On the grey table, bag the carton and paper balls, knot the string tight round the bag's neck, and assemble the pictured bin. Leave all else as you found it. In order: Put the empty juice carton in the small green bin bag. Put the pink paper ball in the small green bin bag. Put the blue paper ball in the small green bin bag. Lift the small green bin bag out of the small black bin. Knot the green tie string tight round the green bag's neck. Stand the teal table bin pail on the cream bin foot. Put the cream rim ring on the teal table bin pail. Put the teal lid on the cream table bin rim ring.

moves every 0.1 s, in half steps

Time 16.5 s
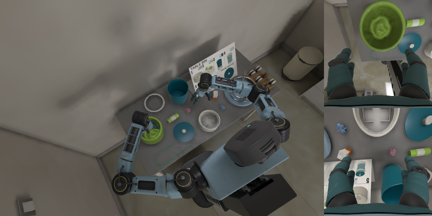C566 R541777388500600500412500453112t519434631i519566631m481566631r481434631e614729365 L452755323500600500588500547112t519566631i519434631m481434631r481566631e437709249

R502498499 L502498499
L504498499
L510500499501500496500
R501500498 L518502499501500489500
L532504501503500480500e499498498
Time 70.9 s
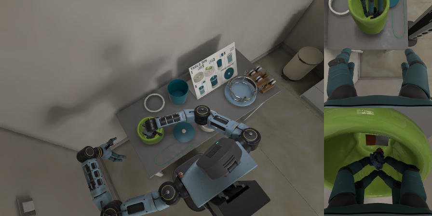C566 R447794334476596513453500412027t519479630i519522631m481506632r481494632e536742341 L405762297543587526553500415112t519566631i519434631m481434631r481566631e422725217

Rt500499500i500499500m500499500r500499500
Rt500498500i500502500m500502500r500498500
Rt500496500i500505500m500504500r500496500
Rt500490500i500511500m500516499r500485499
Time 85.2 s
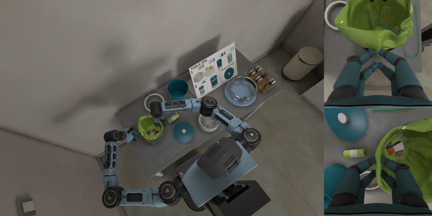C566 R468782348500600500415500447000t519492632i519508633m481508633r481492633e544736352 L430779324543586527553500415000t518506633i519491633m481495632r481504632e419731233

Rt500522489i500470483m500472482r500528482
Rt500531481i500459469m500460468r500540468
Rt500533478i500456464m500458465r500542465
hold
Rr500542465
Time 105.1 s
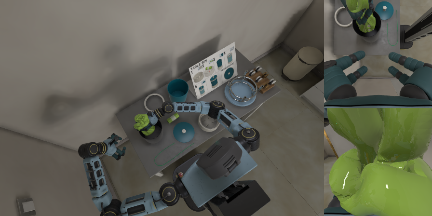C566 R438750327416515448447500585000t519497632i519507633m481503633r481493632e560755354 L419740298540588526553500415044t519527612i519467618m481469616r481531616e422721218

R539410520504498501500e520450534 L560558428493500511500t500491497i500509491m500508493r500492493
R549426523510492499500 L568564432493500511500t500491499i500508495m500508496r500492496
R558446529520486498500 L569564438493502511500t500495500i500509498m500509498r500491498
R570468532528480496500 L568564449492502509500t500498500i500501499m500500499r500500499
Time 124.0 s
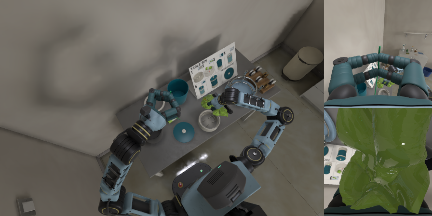C566 R551744356478594525425500434000t519497632i519507633m481503633r481493632e631723326 L495622312562500578578500438000t519505608i519495608m481495608r481505608e433683231

B447539500
B446540500
B447540500
B449538499
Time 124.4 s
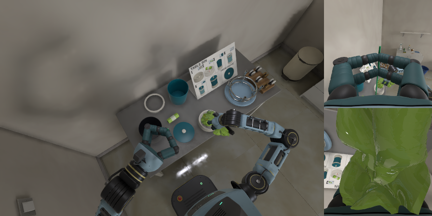C566 R549744327478594525425500434000t519497632i519507633m481503633r481493632e628723297 L492622282562500578578500438000t519505608i519495608m481495608r481505608e431683202

B452535499
B457531500
B463527500
B471522500
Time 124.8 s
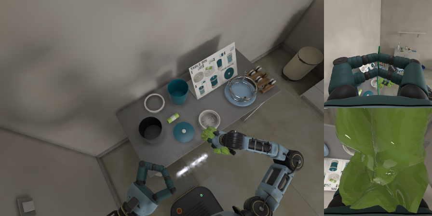C566 R546744303478594525425500434000t519497632i519507633m481503633r481493632e626723274 L490622259563500578578500437000t519505608i519495608m481495608r481505608e429683179

B479516500
B487510500
hold
hold
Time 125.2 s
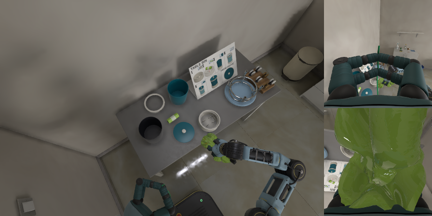C566 R545744295478594525425500434000t519497632i519507633m481503633r481493632e626723266 L489622251563500578578500437000t519505608i519495608m481495608r481505608e428683171

hold
hold
hold
hold
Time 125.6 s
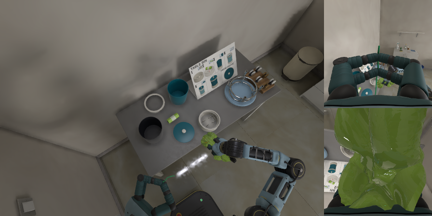C566 R546744296478594525425500434000t519497632i519507633m481503633r481493632e626723266 L490622252563500578578500437000t519505608i519495608m481495608r481505608e428683171

hold
hold
hold
hold
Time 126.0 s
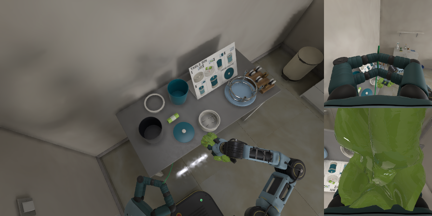C566 R546744296478594525425500434000t519497632i519507633m481503633r481493632e626723266 L489622252563500578578500437000t519505608i519495608m481495608r481505608e428683171

hold
hold
hold
hold
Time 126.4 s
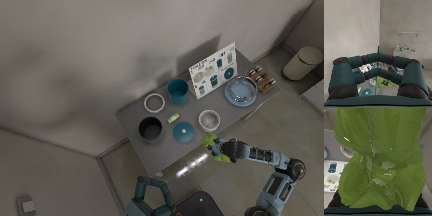C566 R546744296478594525425500434000t519497632i519507633m481503633r481493632e626723266 L490622252563500578578500437000t519505608i519495608m481495608r481505608e428683171

R466524489499502498500
R429548479498504499500
R404566470497506497500
R395570470495506497500
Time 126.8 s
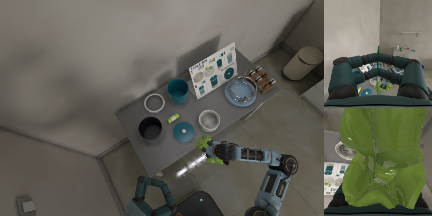C566 R537751293480595524424500435000t519497632i519507633m481503633r481493632e618726271 L490622252563500578578500437000t519505608i519495608m481495608r481505608e428683171

R395570470497508497500
R395570470496506499500
R396570474498506499500
R395570477498506499500
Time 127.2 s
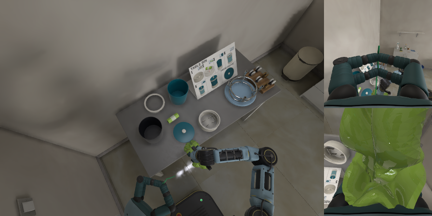C566 R518763289482596522421500438000t519497632i519507633m481503633r481493632e601732279 L489622252563500578578500437000t519505608i519495608m481495608r481505608e428683171

R394570481498508499500e395528519
R393568484498508499500
R392566486498506499500
R390566489496506499500
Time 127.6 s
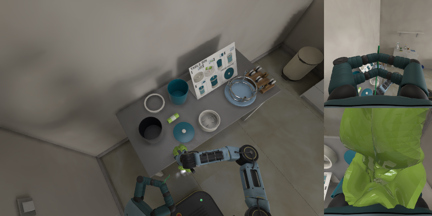C566 R499776286485597521419500442000t519497632i519507633m481503633r481493632e582737281 L489622252563500578578500437000t519505608i519495608m481495608r481505608e428683171

R391566492496506499500
R392566494498508499500
R394566496498506499500
R401566496498506499500
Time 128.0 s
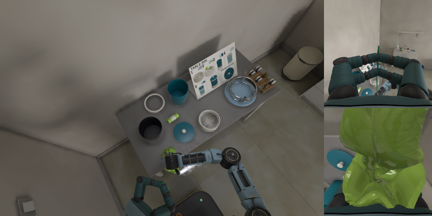C566 R483786285488597519416500445000t519497632i519507633m481503633r481493632e563742278 L489622252563500578578500437000t519505608i519495608m481495608r481505608e428683171

R423568494
R450570492500504500500
R478572490501502502500
R499572488
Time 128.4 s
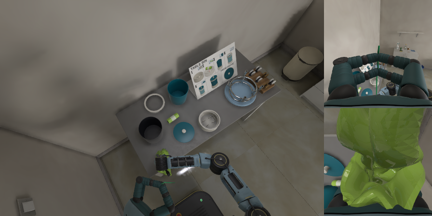C566 R469800283490598518415501447000t519497632i519507633m481503633r481493632e552746272 L489622252563500578578500437000t519505608i519495608m481495608r481505608e428683171

R511568486
R514562483
R513556481e509520495
R513548481
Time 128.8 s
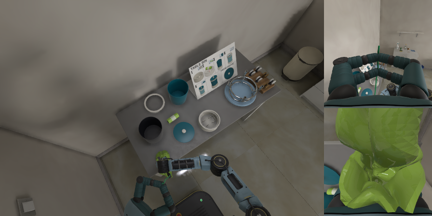C566 R471811281489598518415500447000t519497632i519507633m481503633r481493632e553751271 L489622252563500578578500437000t519505608i519495608m481495608r481505608e428683171

R511532486
hold
hold
hold
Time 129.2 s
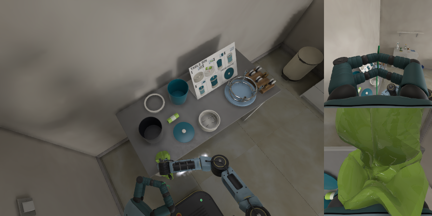C566 R472815279489598518415500447000t519497632i519507633m481503633r481493632e554752271 L489622252563500578578500437000t519505608i519495608m481495608r481505608e428683171

hold
hold
hold
R502498501
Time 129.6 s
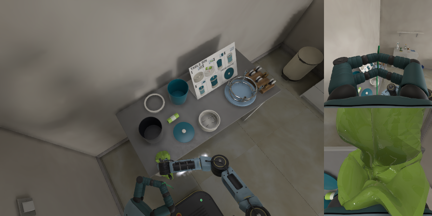C566 R472815279489598518415500447000t519497632i519507633m481503633r481493632e554752271 L489622252563500578578500437000t519505608i519495608m481495608r481505608e428683171

hold
hold
hold
hold
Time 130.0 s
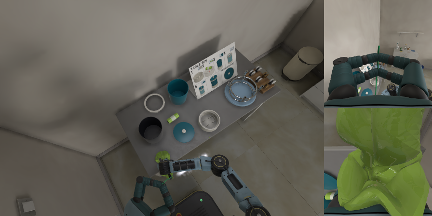C566 R472815279489598518415500447000t519497632i519507633m481503633r481493632e554752271 L489622252563500578578500437000t519505608i519495608m481495608r481505608e428683171

hold
R502500499
R502504499
R504510499
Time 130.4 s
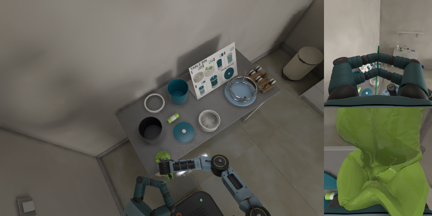C566 R472816279489598518415500447000t519497632i519507633m481503633r481493632e554752271 L489622252563500578578500437000t519505608i519495608m481495608r481505608e428683171

R504512499
R502512499
R502498499
hold
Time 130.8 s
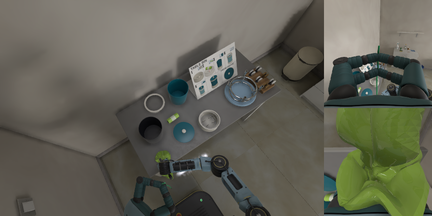C566 R472817279489598518415500447000t519497632i519507633m481503633r481493632e554753270 L489622251563500578578500437000t519505608i519495608m481495608r481505608e428683171

hold
hold
hold
hold
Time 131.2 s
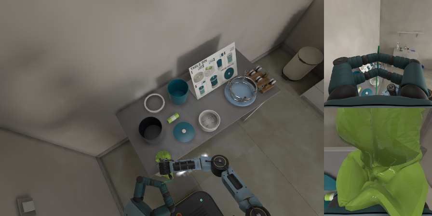C566 R472817279489598518415500447000t519497632i519507633m481503633r481493632e554753271 L489622252563500578578500437000t519505608i519495608m481495608r481505608e428683171

hold
hold
hold
hold
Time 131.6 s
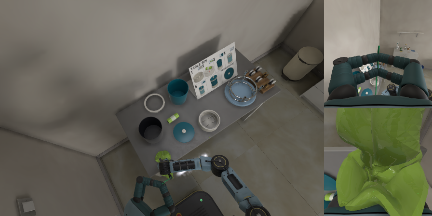C566 R472817279489598518415500447000t519497632i519507633m481503633r481493632e554753271 L489622252563500578578500437000t519505608i519495608m481495608r481505608e428683171

hold
hold
hold
hold
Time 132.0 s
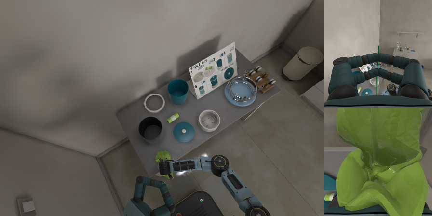C566 R472817279489598518415500447000t519497632i519507633m481503633r481493632e554753271 L489622252563500578578500437000t519505608i519495608m481495608r481505608e428683171

hold
hold
hold
hold
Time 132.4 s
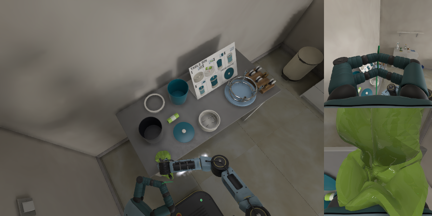C566 R472817279489598518415500447000t519497632i519507633m481503633r481493632e554753271 L489622252563500578578500437000t519505608i519495608m481495608r481505608e428683171

hold
hold
hold
hold
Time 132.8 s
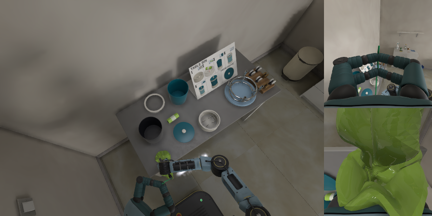C566 R472817279489598518415500447000t519497632i519507633m481503633r481493632e554753271 L489622252563500578578500437000t519505608i519495608m481495608r481505608e428683171

hold
hold
hold
hold
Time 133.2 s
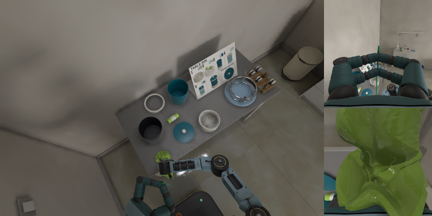C566 R472817279489598518415500447000t519497632i519507633m481503633r481493632e554753271 L489622252563500578578500437000t519505608i519495608m481495608r481505608e428683171

hold
hold
hold
hold
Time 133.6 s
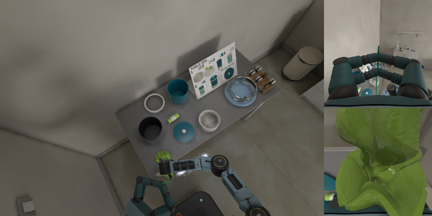C566 R472817279489598518415500447000t519497632i519507633m481503633r481493632e554753271 L489622252563500578578500437000t519505608i519495608m481495608r481505608e428683171

hold
hold
hold
hold
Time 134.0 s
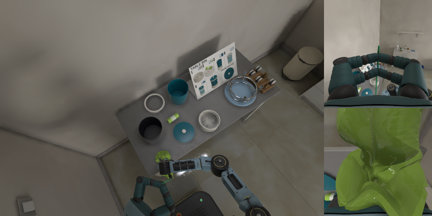C566 R472817279489598518415500447000t519497632i519507633m481503633r481493632e554753271 L489622252563500578578500437000t519505608i519495608m481495608r481505608e428683171

hold
hold
hold
hold
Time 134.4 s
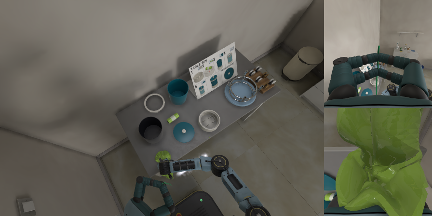C566 R472817279489598518415500447000t519497632i519507633m481503633r481493632e554753271 L489622252563500578578500437000t519505608i519495608m481495608r481505608e428683171

hold
hold
hold
hold
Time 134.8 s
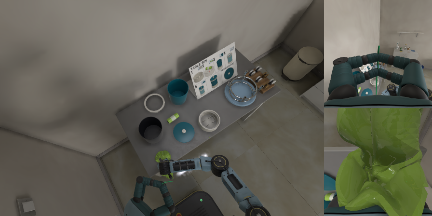C566 R472817279489598518415500447000t519497632i519507633m481503633r481493632e554753271 L489622252563500578578500437000t519505608i519495608m481495608r481505608e428683171

hold
hold
hold
hold
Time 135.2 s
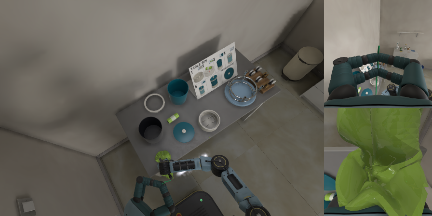C566 R472817279489598518415500447000t519497632i519507633m481503633r481493632e554753271 L489622252563500578578500437000t519505608i519495608m481495608r481505608e428683171

hold
hold
hold
hold
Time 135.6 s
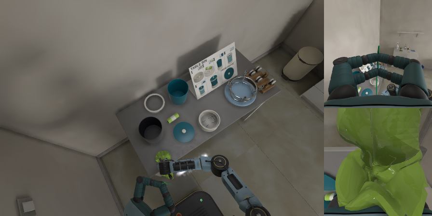C566 R472817279489598518415500447000t519497632i519507633m481503633r481493632e554753271 L489622252563500578578500437000t519505608i519495608m481495608r481505608e428683171

hold
hold
hold
hold
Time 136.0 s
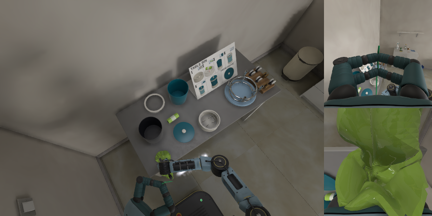C566 R472817279489598518415500447000t519497632i519507633m481503633r481493632e554753271 L489622252563500578578500437000t519505608i519495608m481495608r481505608e428683171

hold
hold
hold
hold
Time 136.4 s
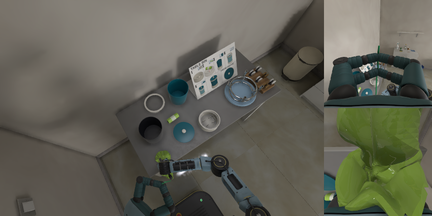C566 R472817279489598518415500447000t519497632i519507633m481503633r481493632e554753271 L489622252563500578578500437000t519505608i519495608m481495608r481505608e428683171

hold
hold
hold
hold
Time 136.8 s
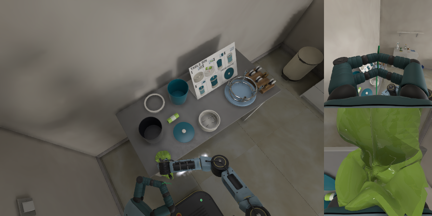C566 R472817279489598518415500447000t519497632i519507633m481503633r481493632e554753271 L489622252563500578578500437000t519505608i519495608m481495608r481505608e428683171

hold
hold
hold
hold
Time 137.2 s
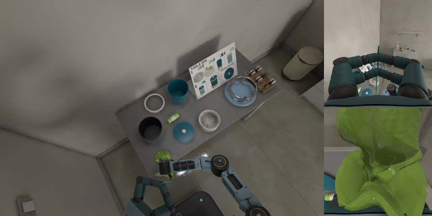C566 R472817279489598518415500447000t519497632i519507633m481503633r481493632e554753271 L489622252563500578578500437000t519505608i519495608m481495608r481505608e428683171

hold
hold
hold
hold
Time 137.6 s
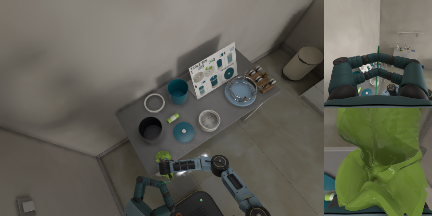C566 R472817279489598518415500447000t519497632i519507633m481503633r481493632e554753271 L489622252563500578578500437000t519505608i519495608m481495608r481505608e428683171

hold
hold
hold
hold
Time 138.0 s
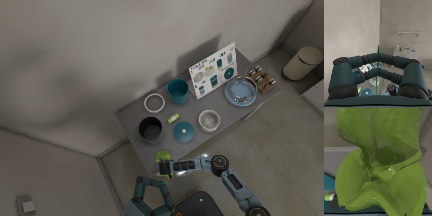C566 R472817279489598518415500447000t519497632i519507633m481503633r481493632e554753271 L489622252563500578578500437000t519505608i519495608m481495608r481505608e428683171

hold
hold
hold
hold
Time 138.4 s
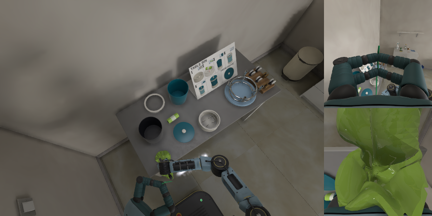C566 R472817279489598518415500447000t519497632i519507633m481503633r481493632e554753271 L489622252563500578578500437000t519505608i519495608m481495608r481505608e428683171

hold
hold
hold
hold
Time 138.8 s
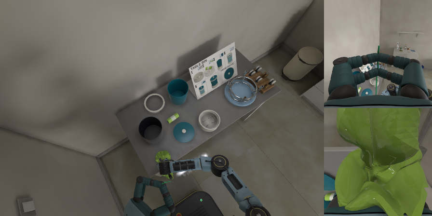C566 R472817279489598518415500447000t519497632i519507633m481503633r481493632e554753271 L489622252563500578578500437000t519505608i519495608m481495608r481505608e428683171

hold
hold
hold
hold
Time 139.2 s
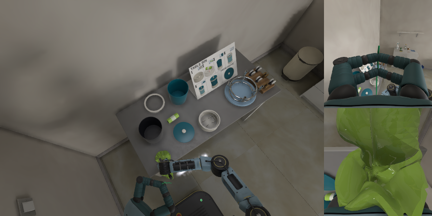C566 R472817279489598518415500447000t519497632i519507633m481503633r481493632e554753271 L489622252563500578578500437000t519505608i519495608m481495608r481505608e428683171

hold
hold
hold
hold
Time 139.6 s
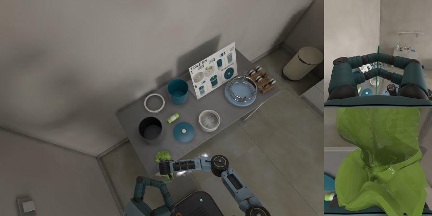C566 R472817279489598518415500447000t519497632i519507633m481503633r481493632e554753271 L489622252563500578578500437000t519505608i519495608m481495608r481505608e428683171

hold
hold
hold
hold
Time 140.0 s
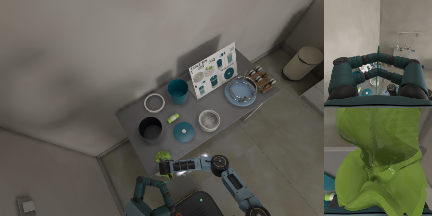C566 R472817279489598518415500447000t519497632i519507633m481503633r481493632e554753271 L489622252563500578578500437000t519505608i519495608m481495608r481505608e428683171

hold
hold
hold
hold
